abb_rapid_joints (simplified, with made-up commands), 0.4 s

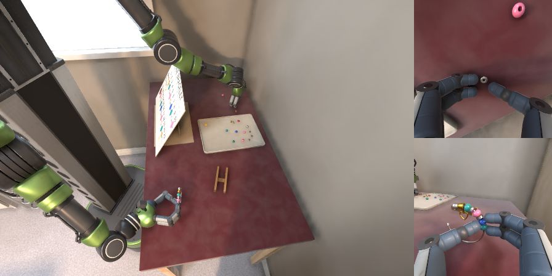R joints 15 0 45 85 -87 -52, 465 -96 64, 80 60 0, 59 -79 17, 5, tips 0 -12 128, 12 11 130, -12 10 130. L joints 34 24 43 -43 -44 -109, 499 575 2, 1 3 -100, 17 98 4, 16, tips 0 17 129, 12 -16 131, -12 -16 130. Torso joints 755. Base. Camera 625 -303 732, -20 61 -77, 94 35 2
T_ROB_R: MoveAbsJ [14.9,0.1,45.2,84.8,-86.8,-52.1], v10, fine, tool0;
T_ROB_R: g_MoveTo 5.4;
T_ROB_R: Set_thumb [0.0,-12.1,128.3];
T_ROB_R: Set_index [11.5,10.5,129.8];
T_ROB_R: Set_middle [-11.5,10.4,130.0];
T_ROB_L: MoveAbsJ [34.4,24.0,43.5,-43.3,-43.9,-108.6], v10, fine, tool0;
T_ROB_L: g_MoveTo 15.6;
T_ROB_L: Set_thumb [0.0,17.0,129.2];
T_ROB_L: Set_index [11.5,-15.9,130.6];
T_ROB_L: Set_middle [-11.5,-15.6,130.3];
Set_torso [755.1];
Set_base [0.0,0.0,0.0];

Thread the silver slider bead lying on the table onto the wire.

T_ROB_R: g_MoveTo 0.0;
T_ROB_R: Set_thumb [0.0,-8.7,126.6];
T_ROB_R: Set_index [11.5,5.7,126.9];
T_ROB_R: Set_middle [-11.5,6.6,128.0];
T_ROB_L: MoveAbsJ [34.8,23.6,43.9,-43.2,-43.7,-108.9], v10, fine, tool0;
T_ROB_L: Set_index [11.5,-15.2,130.6];
T_ROB_L: Set_middle [-11.5,-15.2,130.4];
Set_base [0.0,0.1,0.0];
